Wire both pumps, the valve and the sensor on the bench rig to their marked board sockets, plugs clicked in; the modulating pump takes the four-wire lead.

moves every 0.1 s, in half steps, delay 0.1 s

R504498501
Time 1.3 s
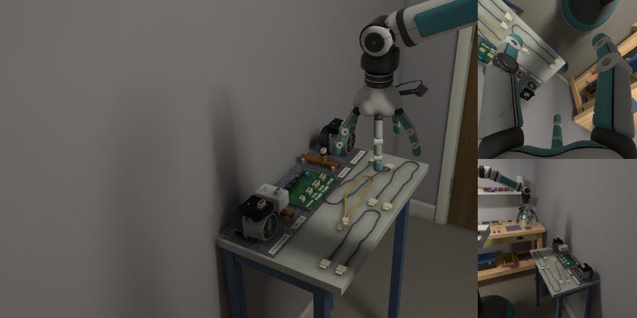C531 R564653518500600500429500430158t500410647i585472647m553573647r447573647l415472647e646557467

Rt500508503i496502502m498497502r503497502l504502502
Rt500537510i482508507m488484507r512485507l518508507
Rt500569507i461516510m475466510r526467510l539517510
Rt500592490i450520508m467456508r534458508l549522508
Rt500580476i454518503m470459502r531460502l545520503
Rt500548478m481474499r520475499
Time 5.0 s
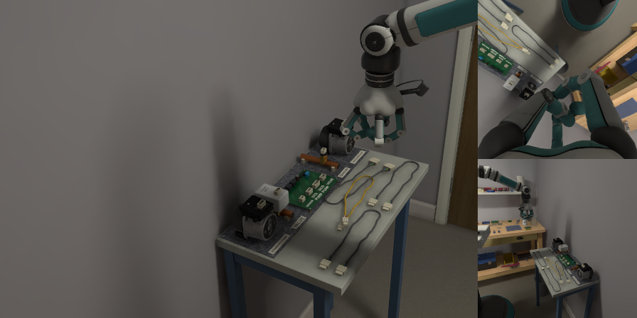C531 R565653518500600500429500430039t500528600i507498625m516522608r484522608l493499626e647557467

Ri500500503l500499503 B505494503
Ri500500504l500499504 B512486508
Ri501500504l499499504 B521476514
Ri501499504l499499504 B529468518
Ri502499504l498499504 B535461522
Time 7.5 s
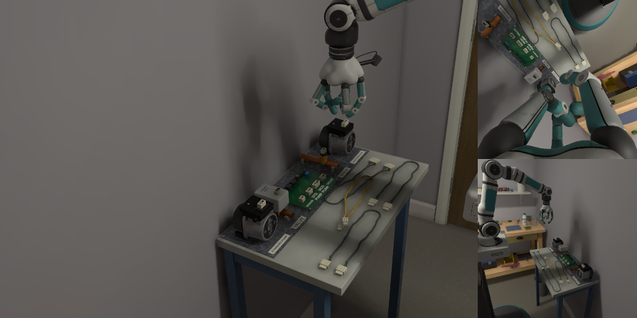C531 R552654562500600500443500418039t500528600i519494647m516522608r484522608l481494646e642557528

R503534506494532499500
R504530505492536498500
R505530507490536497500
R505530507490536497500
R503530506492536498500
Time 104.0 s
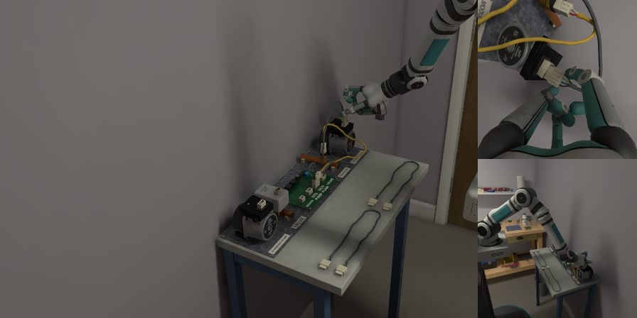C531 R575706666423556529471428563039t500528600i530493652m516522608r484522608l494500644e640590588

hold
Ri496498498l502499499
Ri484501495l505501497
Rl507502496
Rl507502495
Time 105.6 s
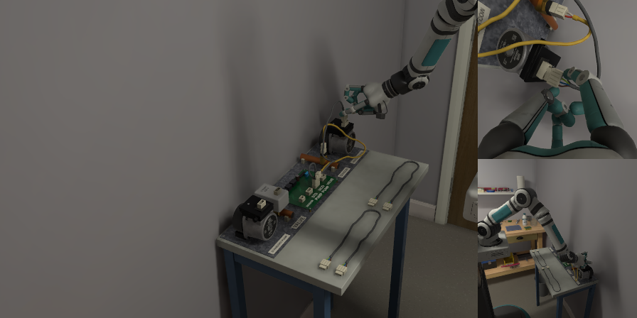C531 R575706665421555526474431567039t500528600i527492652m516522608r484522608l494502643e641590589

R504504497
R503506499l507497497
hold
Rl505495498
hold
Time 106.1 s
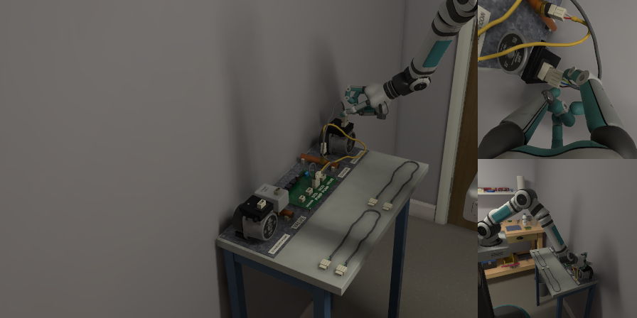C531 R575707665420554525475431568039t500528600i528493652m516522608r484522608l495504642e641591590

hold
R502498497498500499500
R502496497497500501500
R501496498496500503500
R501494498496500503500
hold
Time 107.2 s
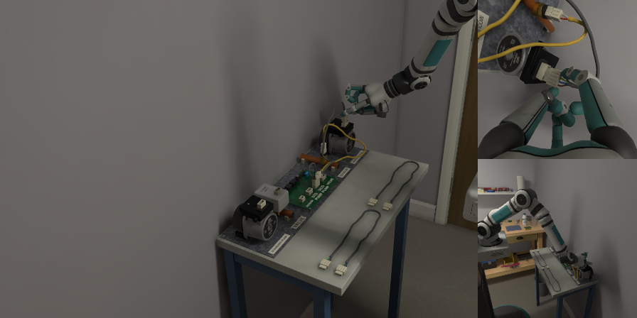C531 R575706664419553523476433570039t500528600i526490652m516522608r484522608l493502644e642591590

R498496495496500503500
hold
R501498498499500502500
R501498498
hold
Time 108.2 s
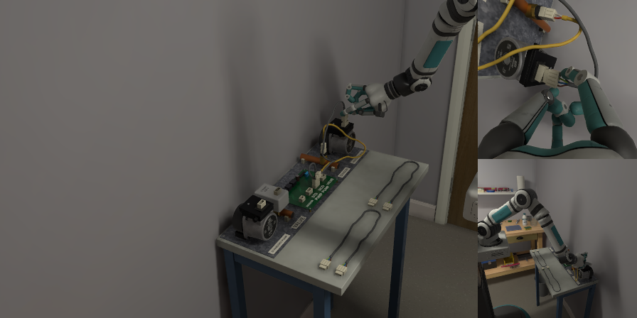C531 R575706664418551526485437576039t500528600i525489651m516522608r484522608l492503644e641591590

hold
hold
hold
R502502497496502503500
R502504497495504504500
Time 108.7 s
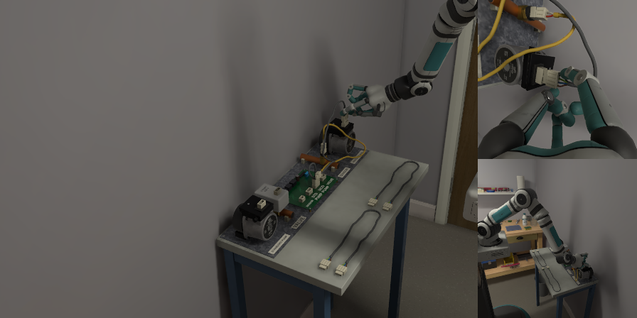C531 R575706664418549530495442581039t500528600i524489651m516522608r484522608l492504643e641591589

R503506499495504504500
R503508499494500503500
R504510497497498501500
R502512497501496498500
hold
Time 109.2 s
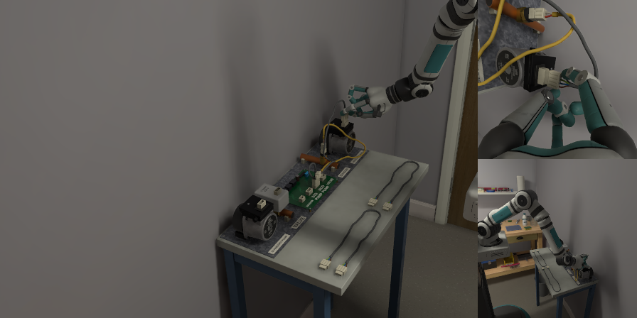C531 R576707664417548529498445584039t500528600i526491652m516522608r484522608l493506642e642593591

hold
hold
R503508495508498493500
R503510495516496488500
R504512493519496486500
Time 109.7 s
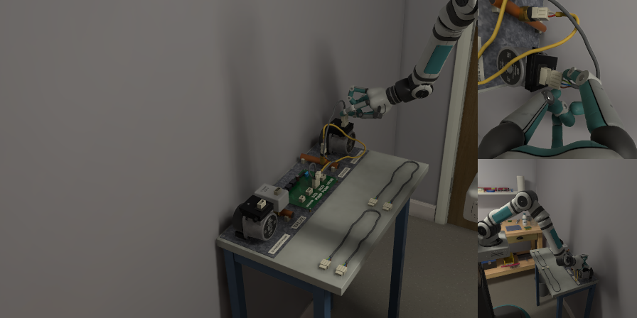C531 R576708664417548529496443582039t500528600i527493652m516522608r484522608l494506642e641593591

R505512496518496485500
R505510496510498490500
hold
hold
R503504499501500498500
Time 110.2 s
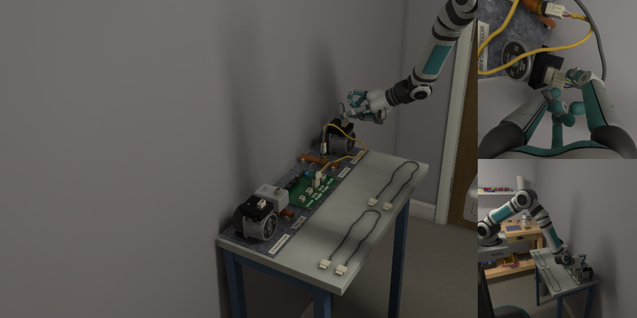C531 R576710663421551533489434575039t500528600i531495652m516522608r484522608l495505642e641592590

R501504498
hold
R503506499498500499500
R504510500494500503500
R508514502489500508500
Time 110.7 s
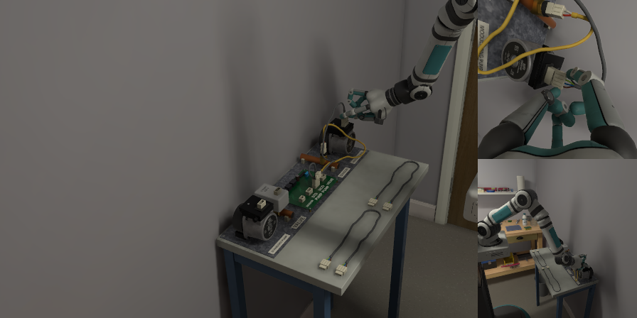C531 R577710664420551533489435575039t500528600i531496652m516522608r484522608l495504642e641592590

R511516501487500507500
R509514500488500505500
R507512499492500502500
Rl502495500
R501502498503500495500i479498494
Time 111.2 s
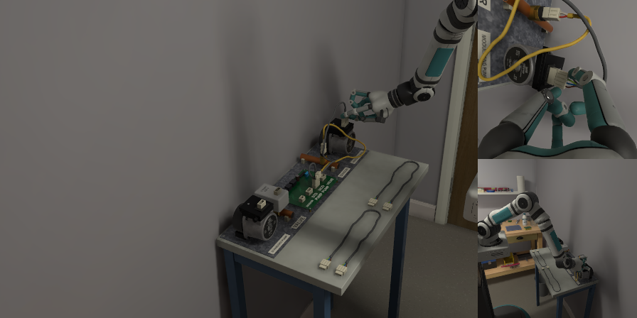C531 R577711664417548528493441581039t500528600i534497653m516522608r484522608l496504641e642595593

R497496498507500492500l501495501
R497492498508500493500
R496494500508500493500l504497498
R497496501
R498498499
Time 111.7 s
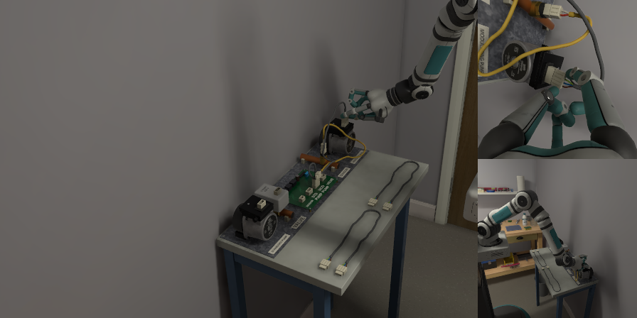C531 R577710664419550531490437577039t500528600i530495652m516522608r484522608l493501644e641593591

hold
hold
Ri504491499l494498501
Ri503488499
Ri503487499
Ri503487498l494498500
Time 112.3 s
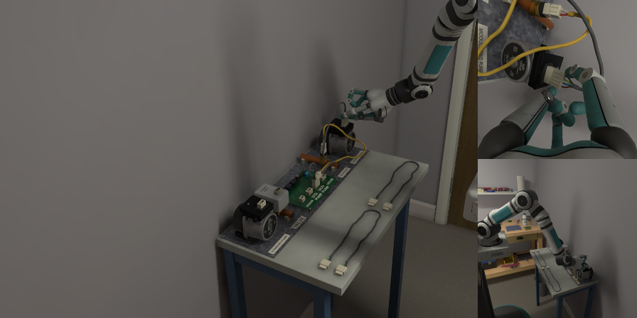C531 R577710664419550531490437577039t500528600i533488651m516522608r484522608l488500644e641593591

Ri505494498l494498500
Ri508502499l494497500
Ri504507499l493496502
Ri500507498l495496502
Ri497505498l497497502
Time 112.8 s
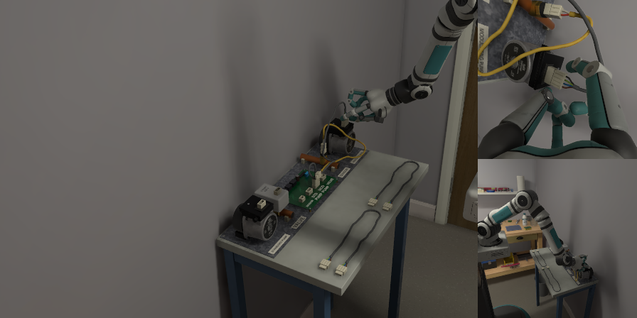C531 R577710664419551531490437577039t500528600i538485649m516522608r484522608l480496645e641593591

Ri497503498
Rl500499501
Ri499501499
R505496496
R522488489
R540478479500504500500
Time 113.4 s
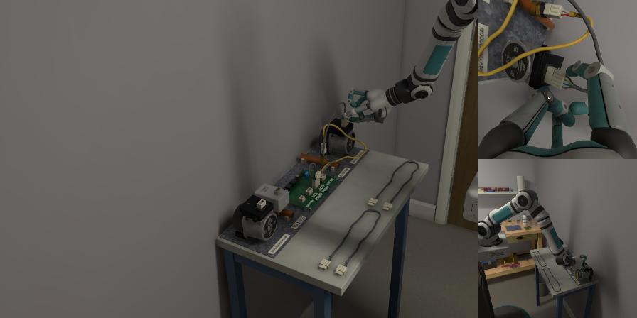C531 R577710664419551531490437577039t500528600i535489647m516522608r484522608l478493647e641593591

R543476469498516495500
R536476461498528487500
R524478449498532483500
R516480438497532480500
R508484429495530476500
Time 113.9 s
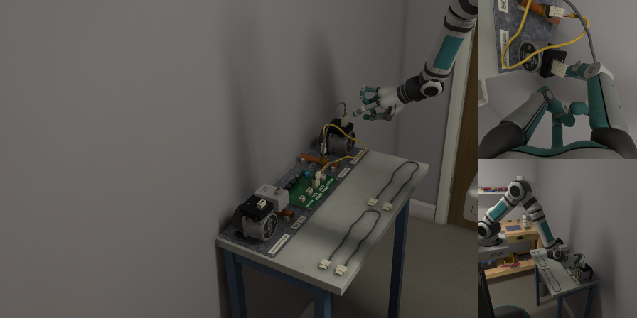C531 R586704656430557543499438579039t500528600i535489647m516522608r484522608l479493647e643580580

R503486421491528475500
R495488419488524477500
R488492420484520480500
R482496426482518483500
R477498434480516487500
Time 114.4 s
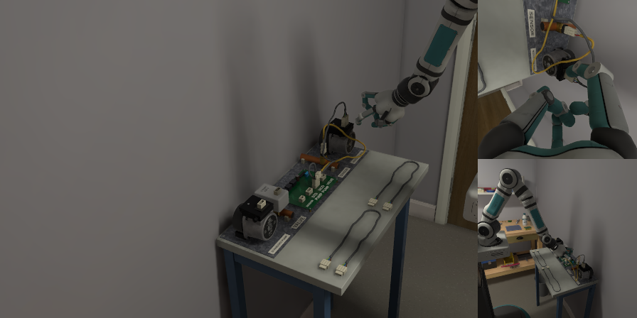C531 R587702635456574551506445584039t500528600i535489647m516522608r484522608l479493647e638567559

R476500441478514490500
R470502442473512494500
R465506439470514497500
R466506446468514500500
R466506454470512504500
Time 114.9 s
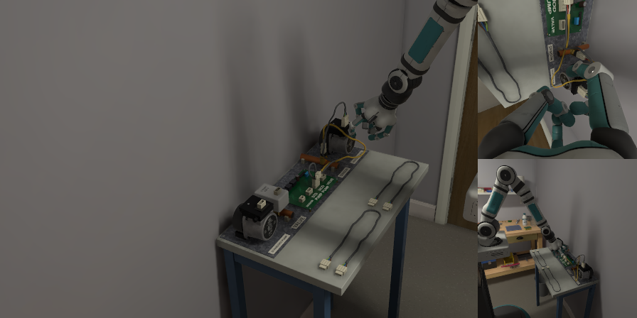C531 R580703618469587538514465593039t500528600i535489647m516522608r484522608l479493647e635564550

R465506460471510507500
R460506466467510509500
R456508473466512511500
R455510482467514514500
R455510491470514517500
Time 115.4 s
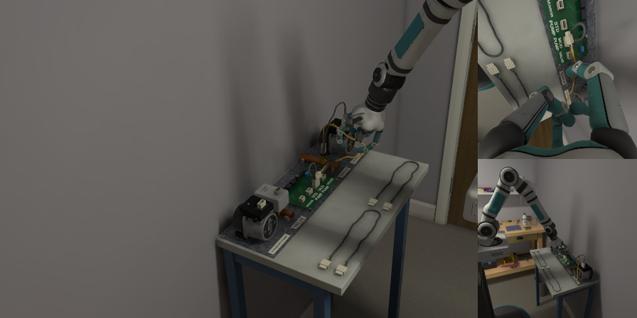C531 R569706606467593515526494596039t500528600i535489647m516522608r484522608l479493647e631566552

R455510498470514520500
R455512502472512521500
R454514504477510517500
R452514503484506512500
R458510502
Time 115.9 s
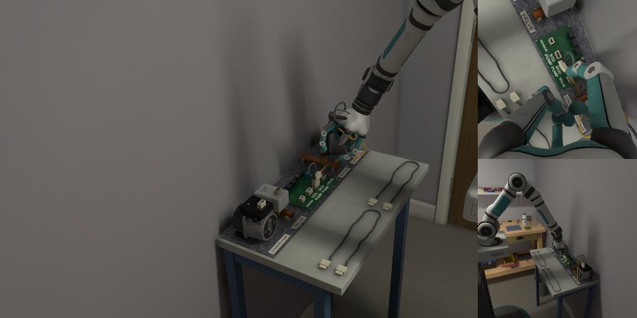C531 R555709605453588495535524590039t500528600i535489647m516522608r484522608l479493647e625573561

R469506501499502502500
R485502498
hold
R502498501
hold
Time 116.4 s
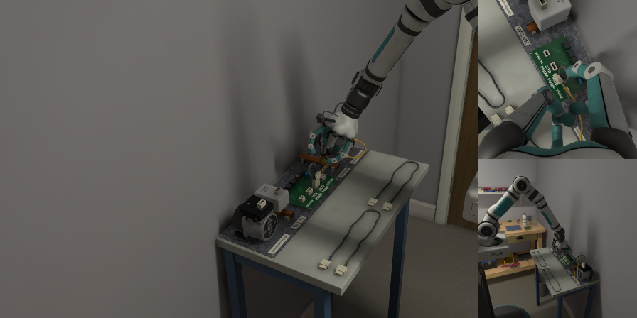C531 R547711605451587493536527589039t500528600i535489647m516522608r484522608l479493647e621576563

hold
hold
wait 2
R504498500
hold
hold
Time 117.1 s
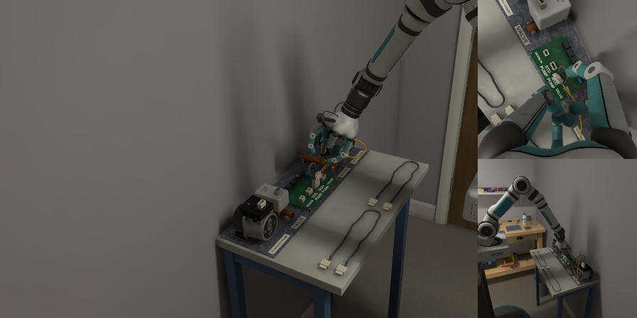C531 R548711606451587494536527589039t500528600i535489647m516522608r484522608l479493647e621576563

Ri496501500l502500500
Ri494502501
Ri494502501
Ri494502501
Ri493502500
Ri492503499
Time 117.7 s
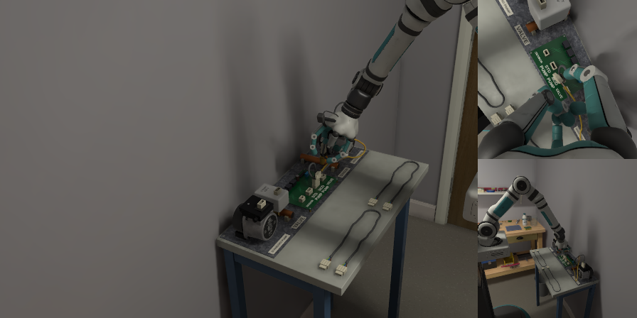C531 R548711606451587494536527589039t500528600i528491648m516522608r484522608l480494647e621576563

Ri492503499
hold
hold
R511506497493490512500
R522514494487480523500
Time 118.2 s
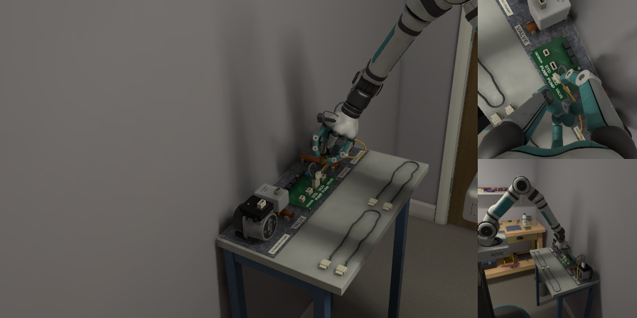C531 R548711605450586493535528589039t500528600i520494647m516522608r484522608l480494647e621576563

R524518498486480529500
R519518499489484533500
R515520502491486536500
R513520505496490537500
R509522508500494537500
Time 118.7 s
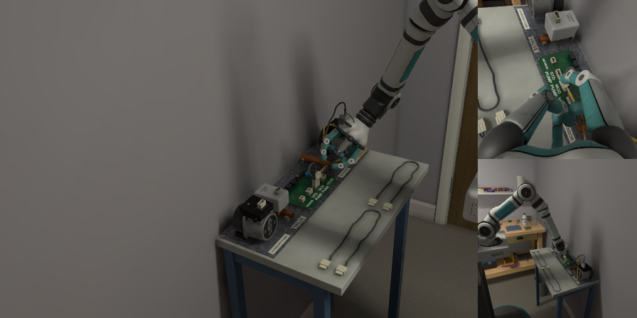C531 R552716605430567475510544589039t500528600i520494647m516522608r484522608l480493647e623585576

R505520507504496539500
R503520506508498539500
R502520508511502538500
R501518507514504536500
R500518509518506533500
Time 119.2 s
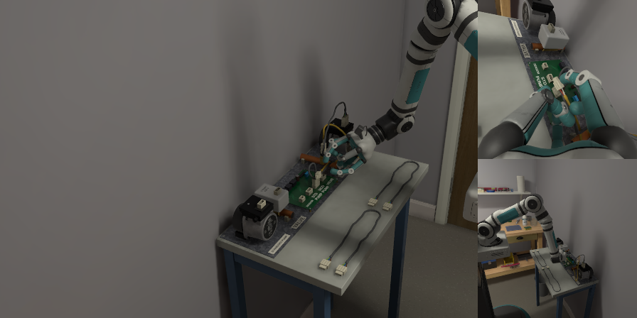C531 R552722607411540477493538592039t500528600i520494647m516522608r484522608l480493647e624600589

R499516506521506532500
R499516506520508530500
R500518509513506519500
R499520511505504507500
R499512506
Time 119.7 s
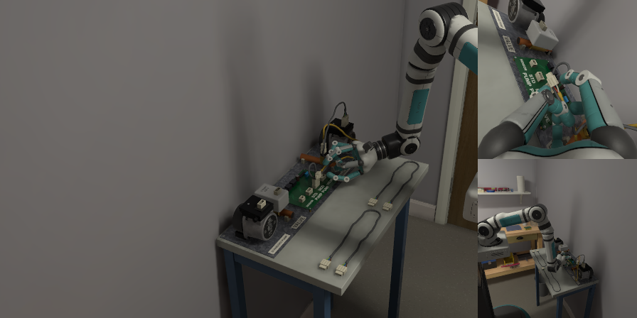C531 R551726610403521487491522597039t500528600i520494647m516522608r484522608l480493647e623614596

R499504502502500501500
hold
hold
hold
R495504497497500501500
R488508493495498502500
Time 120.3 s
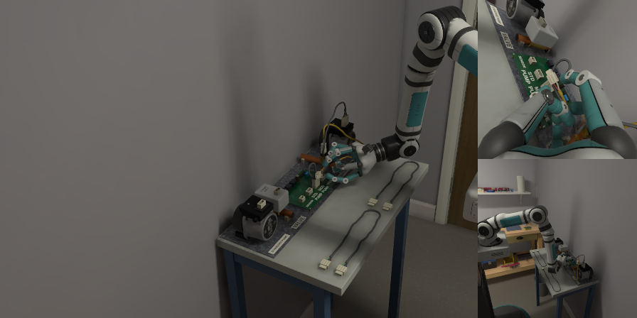C531 R551728611403520487491521597039t500528600i520494647m516522608r484522608l480493647e623616597

R483510493495498502500
R483508493495500502500
R485506494497500501500
R489502496
R492500498
